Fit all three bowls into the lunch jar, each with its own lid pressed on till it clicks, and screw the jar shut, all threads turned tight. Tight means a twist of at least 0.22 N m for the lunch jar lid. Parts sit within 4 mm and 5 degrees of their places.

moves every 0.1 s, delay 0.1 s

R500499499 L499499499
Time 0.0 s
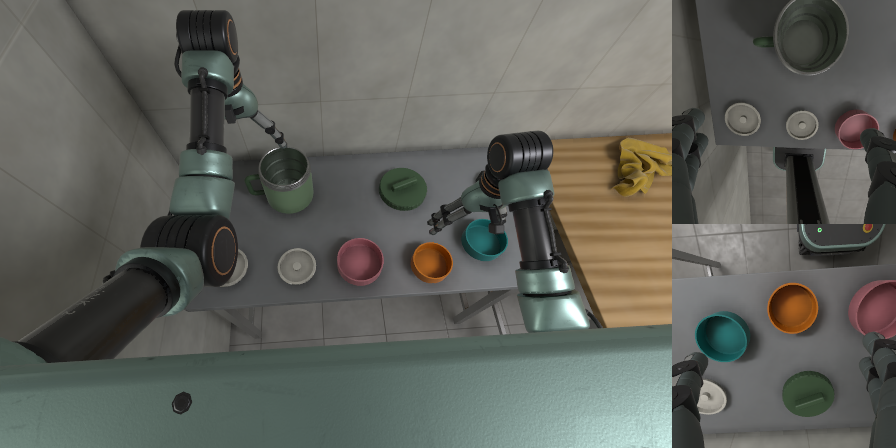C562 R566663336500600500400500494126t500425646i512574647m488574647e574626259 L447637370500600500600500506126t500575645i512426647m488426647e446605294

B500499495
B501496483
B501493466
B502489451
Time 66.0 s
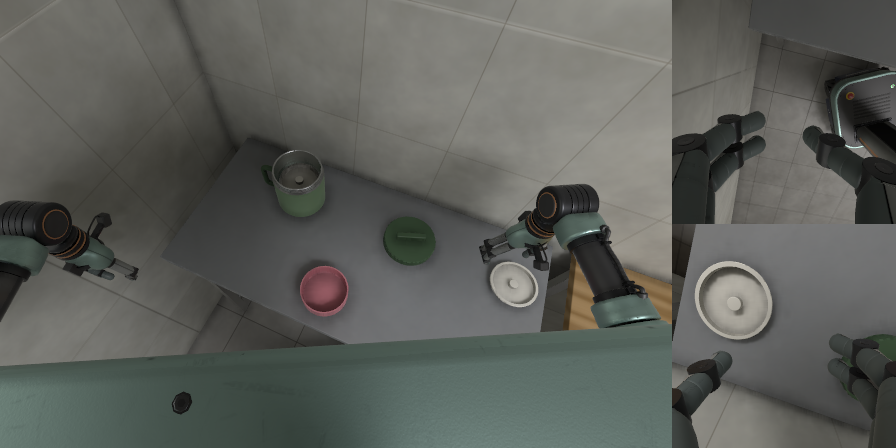C562 R598688327500600500400500495080t500447646i512544647m488544647e599616248 L377674311500600500597500477031t500525645i512476646m488477646e378607232

R536537488t500509500i500488500m500488500
R530537490t500509500i500488500m500488500
R525537491t500509500i500495500m500495500
R516531494t500511500i500494500m500494500
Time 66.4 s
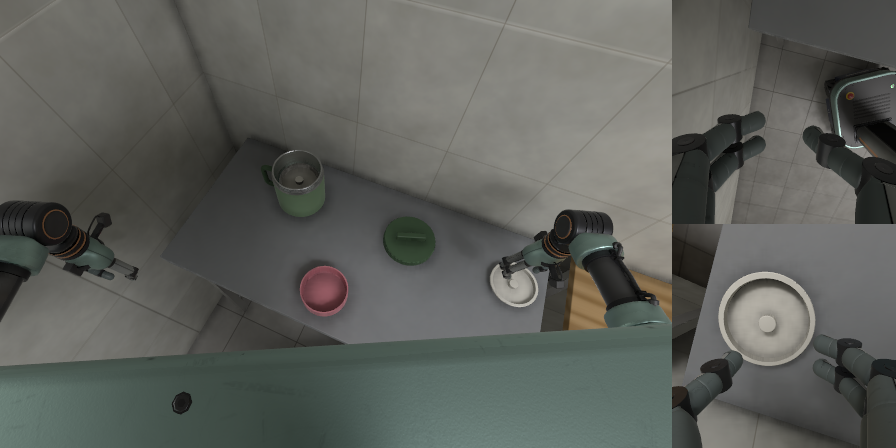C562 R613703322500600500400500495057t500457646i512531647m488531647e600616250 L377674312500600500597500477031t500525645i512476646m488477646e377607232

R508523496t500512500
R503513498t500512500
Rt500508498i500492498m500492498
Rt500503500i500499500m500499500
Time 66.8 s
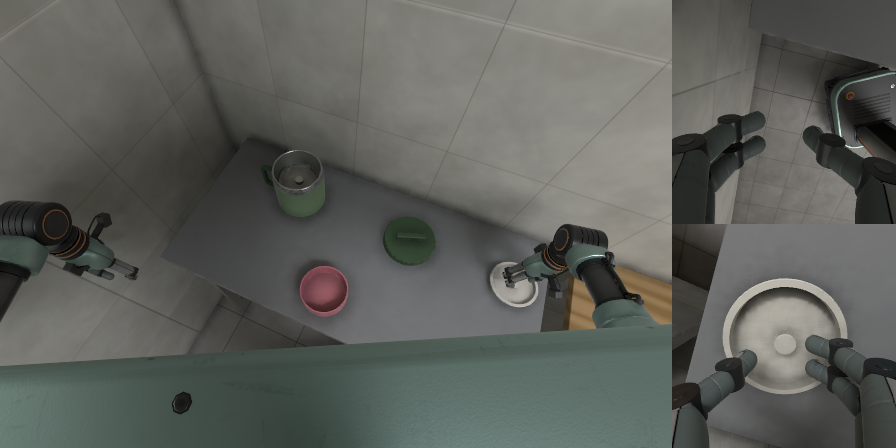C562 R617714321500600500400500495039t500470646i512526647m488526647e596617254 L377674311500600500597500477031t500525645i512476646m488477646e377607232

Rt500502500
hold
Rt500501500
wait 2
R501498499
hold
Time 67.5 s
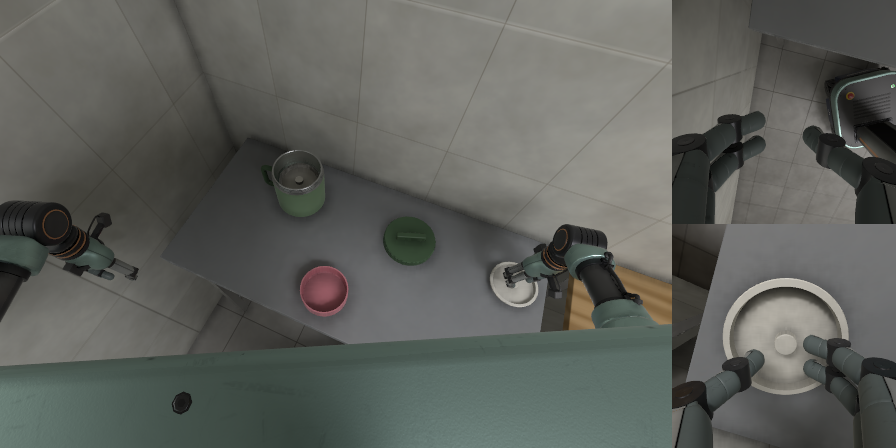C562 R618714321500600500400500494033t500475646i512524647m488524647e596617254 L377674311500600500597500477031t500525645i512476646m488477646e377607232

hold
hold
R499509500
R499518501
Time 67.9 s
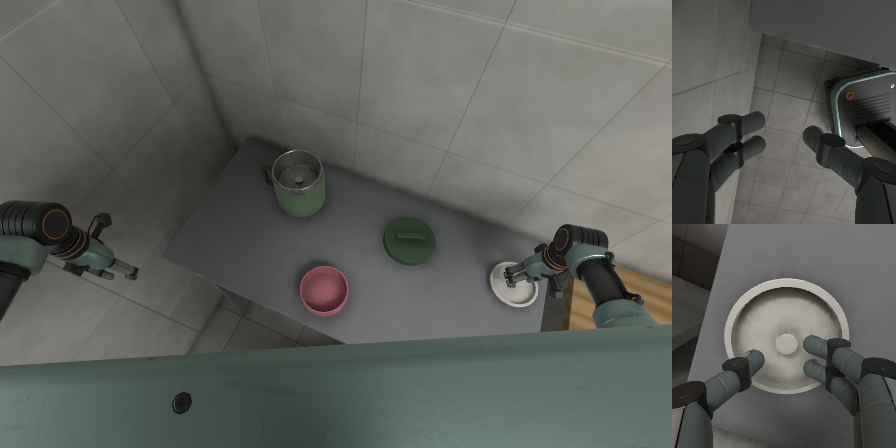C562 R618714321500600500400500494033t500475646i512524647m488524647e597617254 L377674312500600500597500477031t500525645i512476646m488477646e377607232

R498522501
R499518500
R499510499
R500503499500500500500
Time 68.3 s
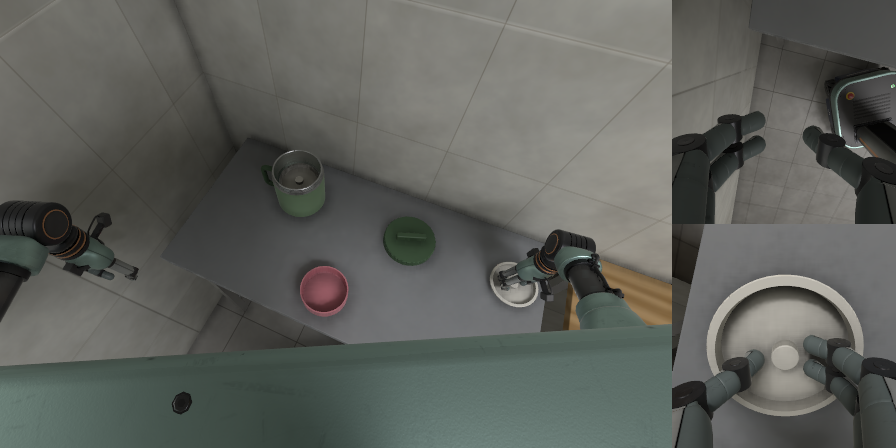C562 R618722321500600500400500494033t500475645i512524647m488524647e593619260 L377674311500600500597500477031t500525645i512476646m488477646e378607232

hold
hold
Rt500504500i500496500m500496500
Rt500505500i500495500m500495500
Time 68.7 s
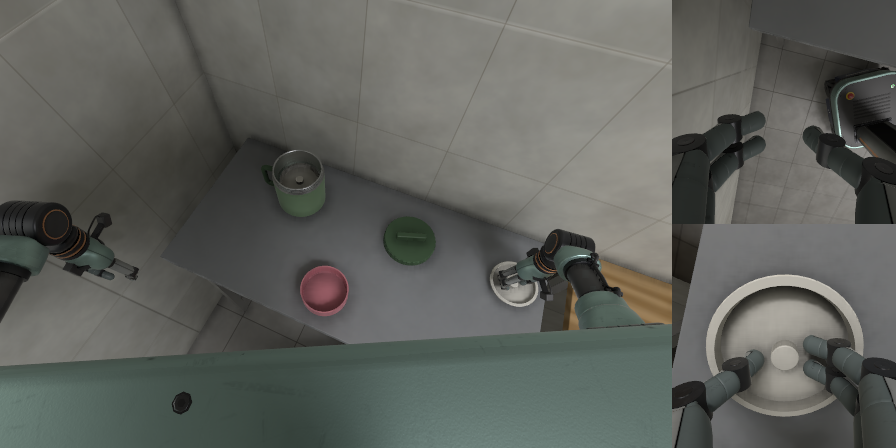C562 R618722322500600500400500494033t500474645i512524647m488524646e592619261 L377674312500600500597500477031t500525645i512476646m488477646e378607233

hold
Rt500505500i500495500m500495500
Rt500505500i500495500m500495500
Rt500505500i500495500m500495500
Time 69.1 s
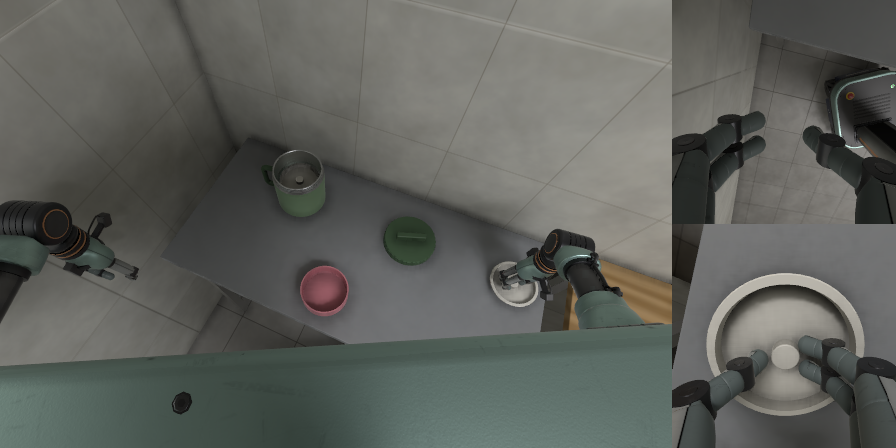C562 R618722322500600500400500494024t500478645i512519646m488519646e592619261 L377674312500600500597500477031t500525645i512476646m488477646e378607233

Rt500505500i500495500m500495500
Rt500505500i500501500m500495500
Rt500506500i500501500m500495500
Rm500495500
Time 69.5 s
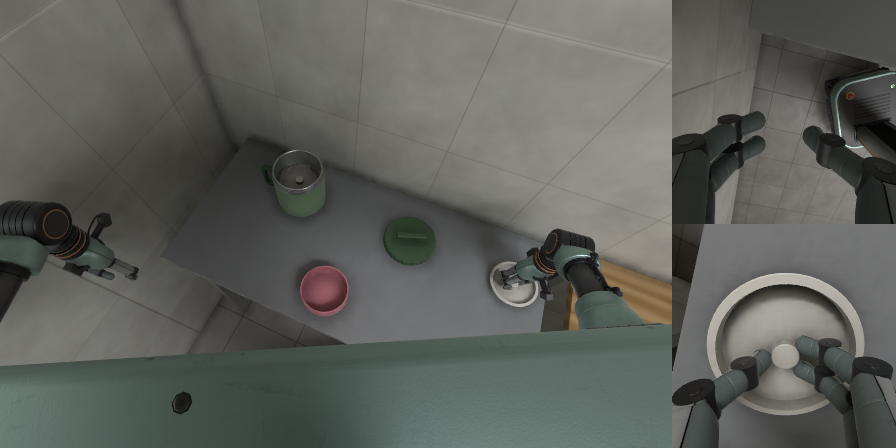C562 R618722322500600500400500494018t500482646i512518647m488514647e592619261 L377674312500600500597500477031t500525645i512476646m488477646e378607233

Rt500502499i500498499m500499499
Rt500513494i500488496m500490496
Rt500525487i500480492m500480491
Rt500532481i500474489m500474487
Rm500476488
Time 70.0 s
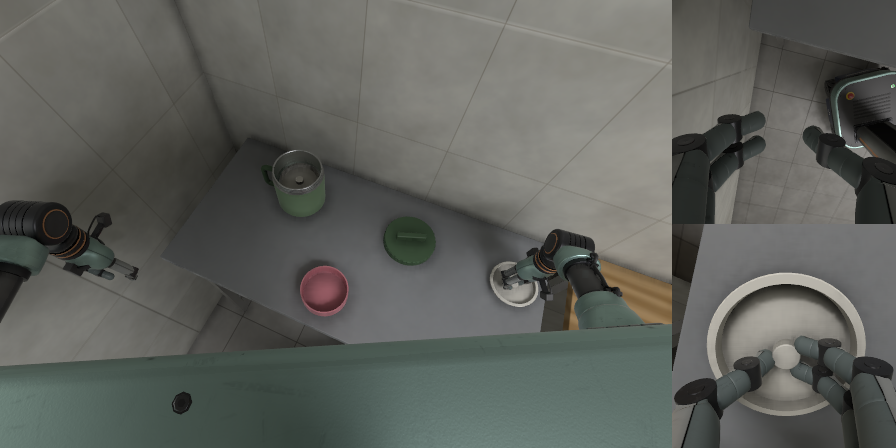C562 R618722322500600500400500494013t500484645i512516646m488512646e592619261 L377674312500600500597500477031t500525645i512476646m488477646e378607233

Ri500476489
Rt500530483
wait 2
R499496498
R500490498
R501482499t500528485i500477490m500479490
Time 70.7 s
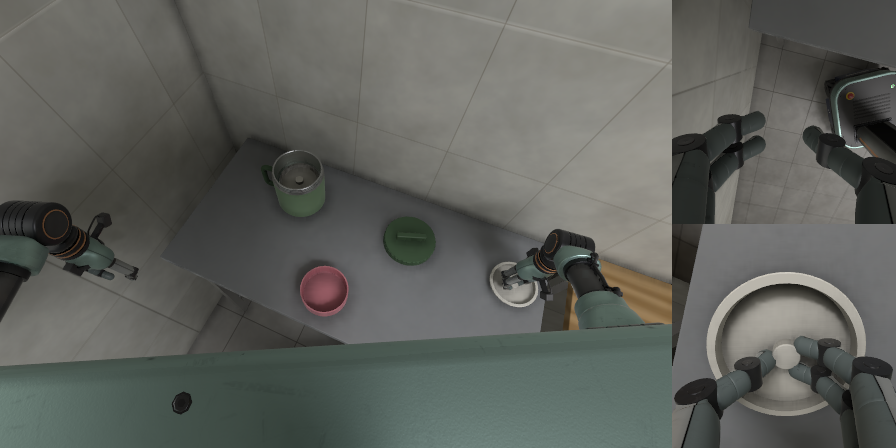C562 R617722321500600500400500494011t500485644i512516646m488511646e592619260 L377674311500600500597500477031t500525645i512476646m488477646e378607232

R500476499t500522489i500482493m500484492
R498468498t500521490i500483493m500485493
R496461499
R493455499t500523489i500481492m500483492
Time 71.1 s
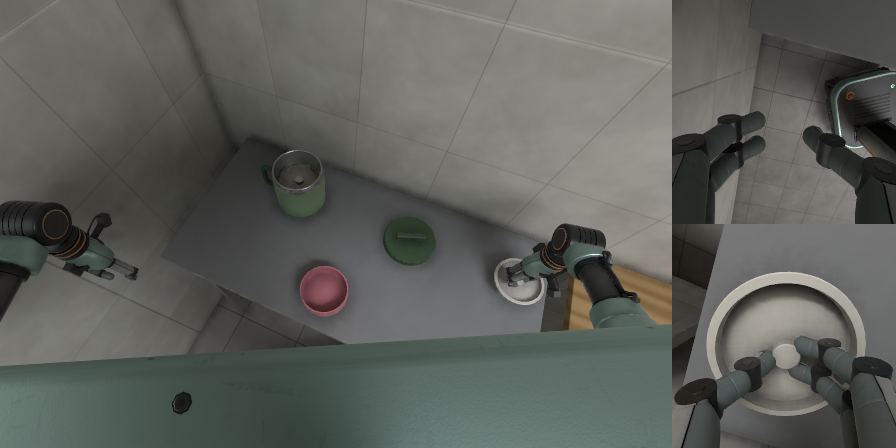C562 R617713321500600500400500495012t500485644i512516646m488511646e597617253 L377674311500600500597500477031t500525645i512476646m488477646e377607232

R490453499t500526487i500479491m500481491
R488453499t500528484i500476489m500479489
R486455500t500530483i500475489m500478489
R483456500
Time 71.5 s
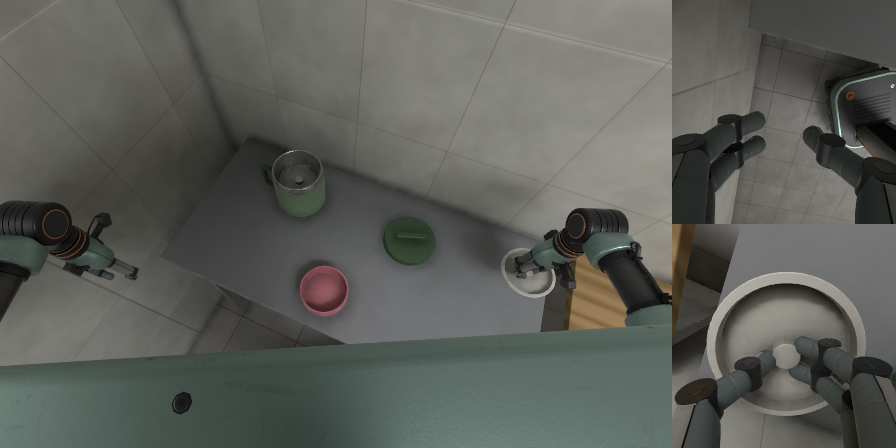C562 R613694321500600500400500495012t500485644i512516646m488511646e606611246 L377674312500600500597500477031t500525645i512476646m488477646e377607232

R481459500
R482466499
R485472500
R491484499
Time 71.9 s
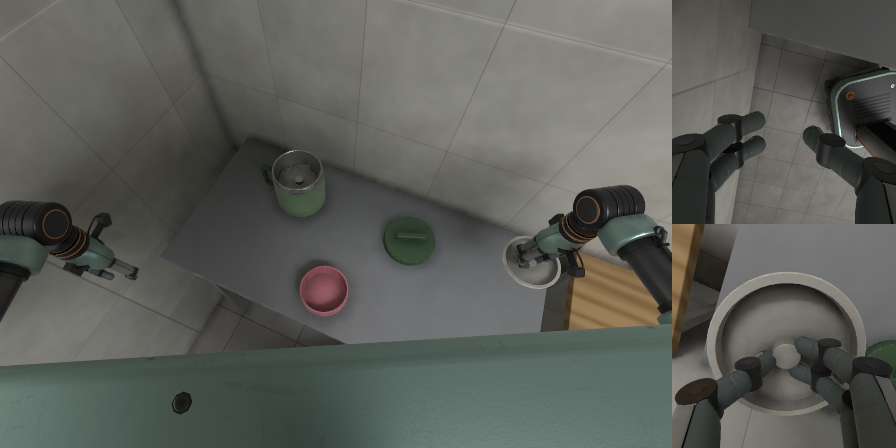C562 R606677321500600500400500495011t500485644i512516646m488511646e613604243 L377674312500600500597500477031t500525645i512476646m488477646e377607232

hold
hold
hold
B500500503
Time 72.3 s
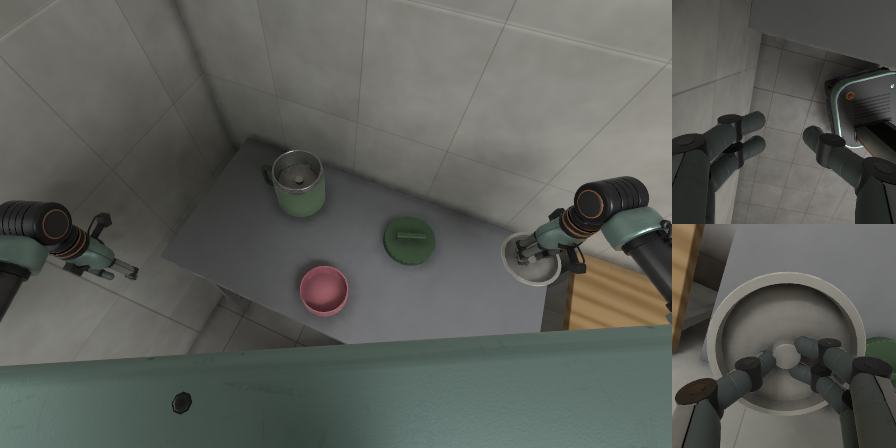C562 R604674321500600500400500495011t500485644i512516646m488511646e614602243 L377674312500600500597500477031t500525645i512476646m488477646e377607232

B500501512
B500502525
B500504538
B500505548
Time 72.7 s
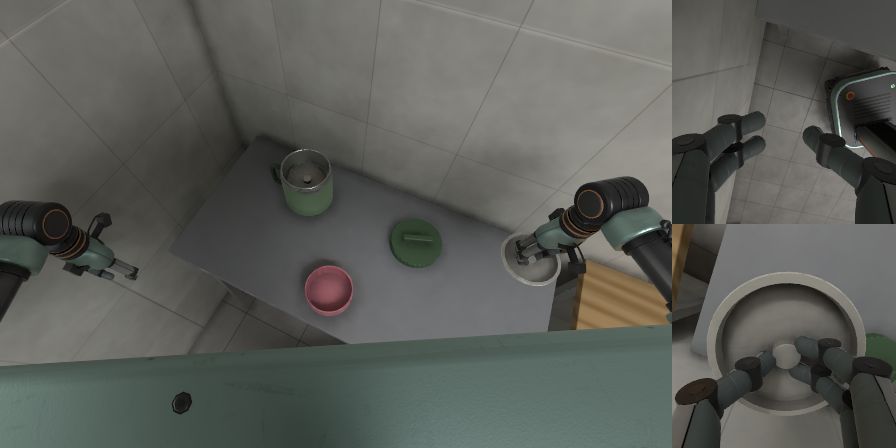C562 R604674321500600500400500495011t500485644i512516646m488511646e614602242 L376674311500600500597500477031t500525645i512476646m488477646e377607234

Rt500524488i500479491m500481491 B500506559
Rt500520491i500482493m500484493 B500506568
B500506575
Rt500521490 B500507579
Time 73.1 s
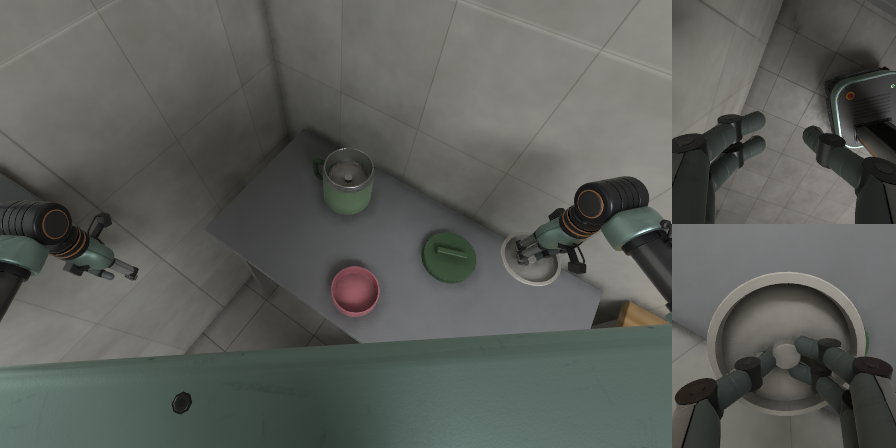C562 R604674321500600500400500495012t500485645i512516646m488511646e615603240 L377674311500600500597500477031t500525645i512476646m488477646e378607236

B500507580
B500507580
B500507577
B500507570
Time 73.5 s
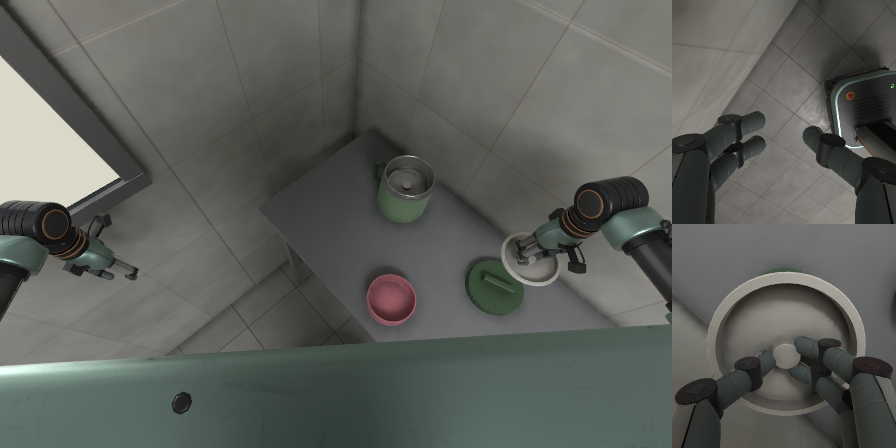C562 R604674321500600500400500495012t500485645i512516646m488511646e615603240 L377674311500600500597500477031t500525645i512476646m488477646e378607235

B500506565
B500505556
B500504546
B500503533
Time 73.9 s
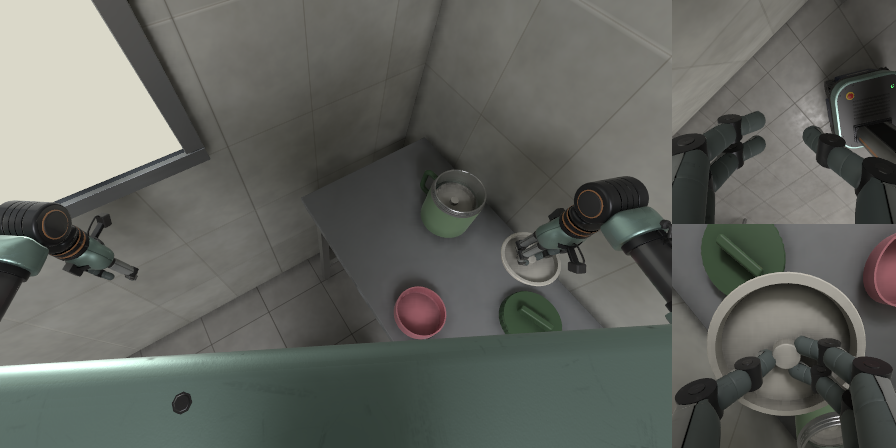C562 R604674321500600500400500495012t500485645i512516646m488511646e615603241 L377674311500600500597500477031t500525645i512476646m488477646e378607234

B500502520
hold
hold
hold
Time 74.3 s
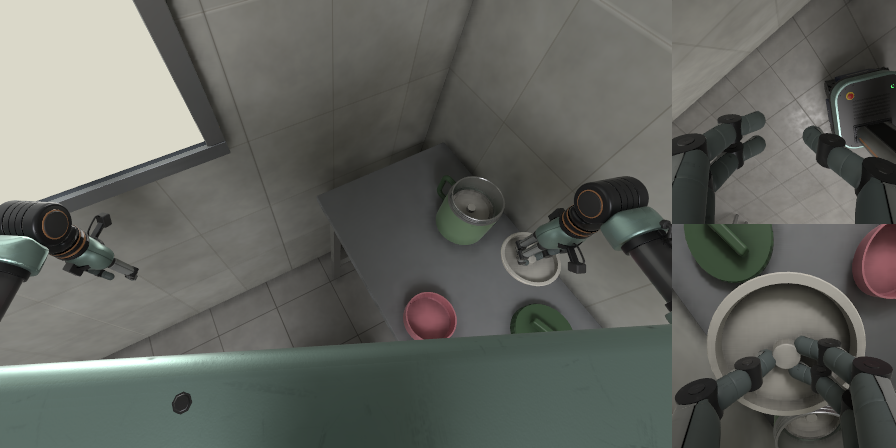C562 R604674321500600500400500495012t500485645i512516646m488511646e614603244 L377674312500600500597500477031t500525645i512476646m488477646e378607232

hold
hold
hold
R490502494
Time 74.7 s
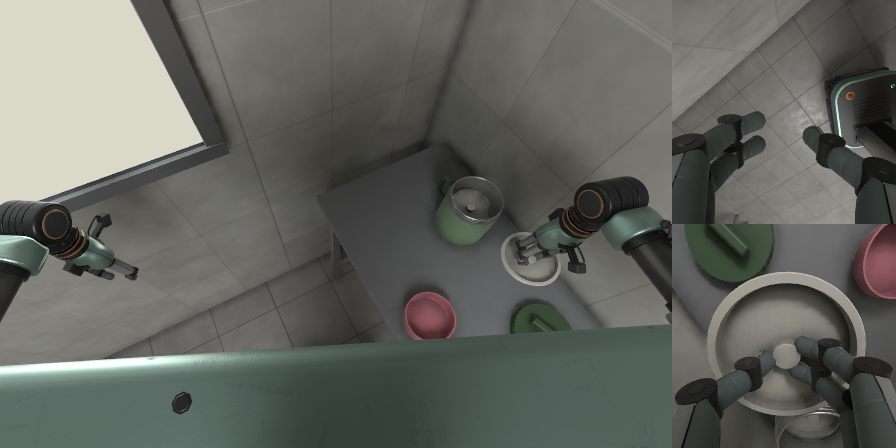C562 R604674321500600500400500495012t500485645i512516646m488511646e614603243 L377674311500600500597500477031t500525645i512476646m488477646e377607232

R480507489
R470512484
R464514481
R459515478
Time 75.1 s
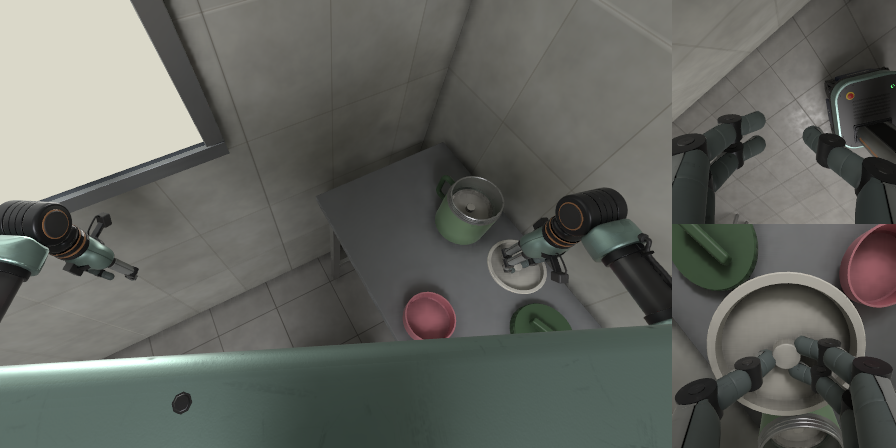C562 R595678317500600500400500494012t500485645i512516646m488511646e610607240 L377674311500600500597500477031t500525645i512476646m488477646e377607232

R457516478
R456517478
R456518478
R457520477
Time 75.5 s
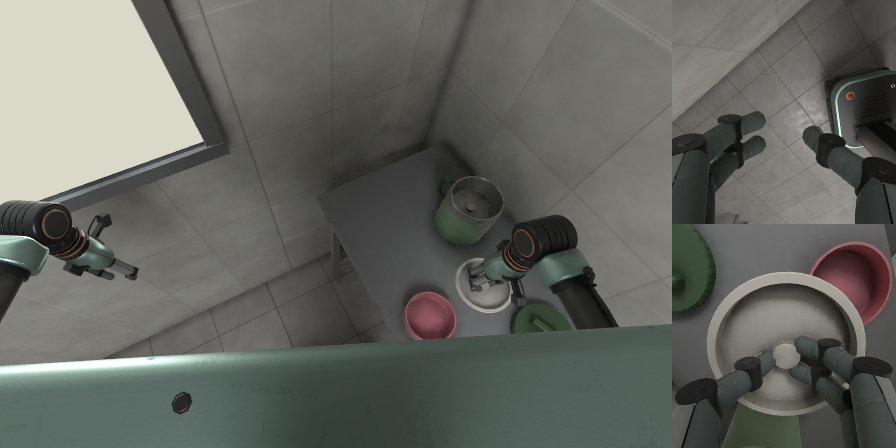C562 R577685308500600500400500494012t500485645i512516646m488511646e595618231 L377674312500600500597500477031t500525645i512476646m488477646e378607232

R459522478
R463523481
R468524483
R478522488
